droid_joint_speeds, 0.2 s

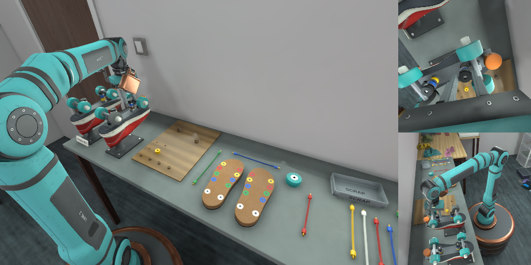R joints -19 -6 100 0 86 129, 566 172 1019, 0 0 -100, 94 -34 1, 33. Camera -88 -463 1413, 74 33 -59, 37 -93 -5

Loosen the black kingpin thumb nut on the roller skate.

[0.00, -0.01, 0.01, -0.01, -0.01, 0.67, 0.70]
